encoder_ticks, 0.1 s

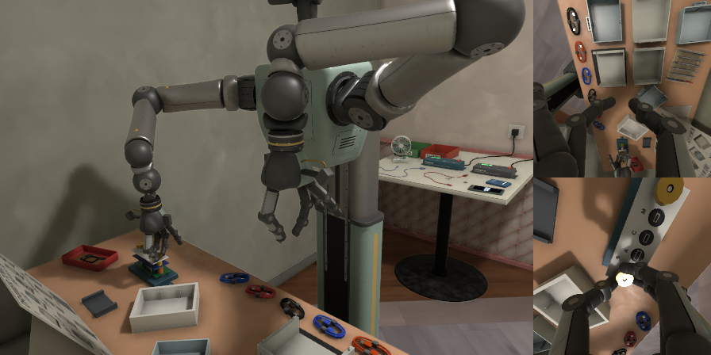R joints 90 43 -114 109 -67 -7 -61, 465 -225 93, -1 -1 -100, -82 -58 1, 17, tips 0 -14 143, 23 5 141, 0 20 146, -23 86 141. L joints 144 60 -131 127 -81 24 -30, 415 323 346, 1 1 -100, 100 0 1, 18, tips 0 18 145, 23 -103 129, 0 -17 147, -23 -103 129. Torso joints 813. Base. Camera 814 804 645, -57 -76 -30, -79 61 -5
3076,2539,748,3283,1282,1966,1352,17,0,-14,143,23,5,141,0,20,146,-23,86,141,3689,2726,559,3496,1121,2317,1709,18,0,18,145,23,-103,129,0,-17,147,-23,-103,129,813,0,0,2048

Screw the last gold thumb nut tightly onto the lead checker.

3047,2545,786,3272,1260,1957,1625,2,0,9,131,23,4,141,0,-9,134,-23,84,143,3688,2725,558,3496,1122,2316,1709,18,0,19,144,23,-102,128,0,-18,146,-23,-102,128,813,0,0,2048
